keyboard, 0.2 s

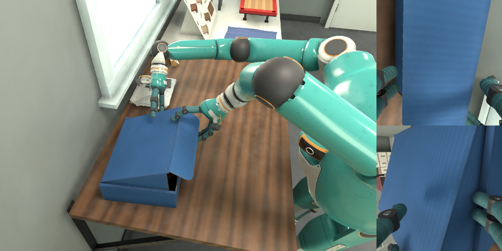R -108 684 710, -7 64 -76, 5 76 64, 82, tips 0 -50 146, 12 49 147, -12 49 147. L 7 674 643, -71 71 3, -71 -71 3, 102, tips 0 60 146, 12 -59 147, -12 -59 147. Base. Camera 825, 1 72 70, 100 -1 0

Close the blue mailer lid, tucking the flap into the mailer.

R> z5 L> a4 r10
